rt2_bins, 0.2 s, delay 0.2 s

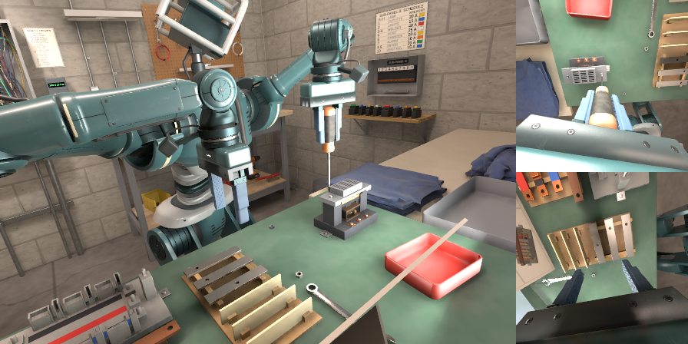R 308 -241 172, 0 0 -100, -95 32 0, 70. L 383 30 246, -1 0 -100, -58 -82 1, 29. Base. Camera 643 -582 401, -58 75 -33, 81 58 -10

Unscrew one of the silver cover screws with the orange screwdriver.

0 128 128 128 128 128 128 92 129 128 129 128 128 38 255 128 128 128
